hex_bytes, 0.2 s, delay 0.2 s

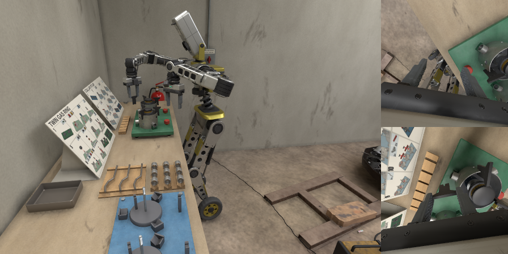R -377 388 1422, -1 100 0, 70 1 71, 47. L -87 366 1148, 0 100 0, -82 0 58, 71. Base. Camera 571, 0 40 92, 100 -1 0

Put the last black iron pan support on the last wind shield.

6CE85B7E47F980567BA9F8008008008008008005BE800800800
